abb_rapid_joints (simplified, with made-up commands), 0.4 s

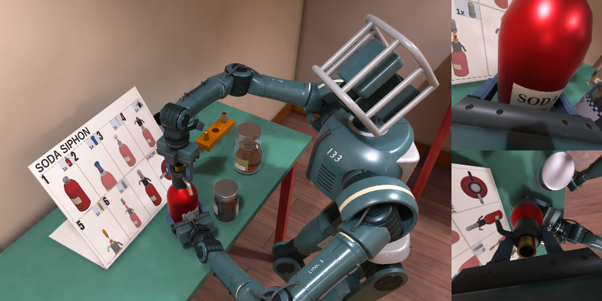R joints 102 12 -88 69 99 -98 -1, 524 -31 1045, 0 1 -100, -86 50 0, 53. L joints 63 33 -95 89 -139 -10 25, 528 -41 880, 41 -90 -17, -91 -42 0, 93. Torso joints 370. Base. Camera 425 846 1914, -3 -75 -66, -100 4 0
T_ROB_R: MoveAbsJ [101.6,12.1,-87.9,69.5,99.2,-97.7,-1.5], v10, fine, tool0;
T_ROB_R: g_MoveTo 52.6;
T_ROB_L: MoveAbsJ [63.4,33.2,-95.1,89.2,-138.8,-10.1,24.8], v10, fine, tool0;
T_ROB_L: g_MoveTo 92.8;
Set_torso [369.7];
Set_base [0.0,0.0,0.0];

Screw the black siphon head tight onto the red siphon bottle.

T_ROB_R: MoveAbsJ [101.6,12.0,-88.0,69.0,99.4,-97.9,1.3], v10, fine, tool0;
T_ROB_R: g_MoveTo 67.6;
T_ROB_L: MoveAbsJ [58.4,33.2,-88.7,90.4,-139.2,-5.8,21.6], v80, fine, tool0;
T_ROB_L: g_MoveTo 76.0;
Set_base [-0.1,-0.1,0.0];
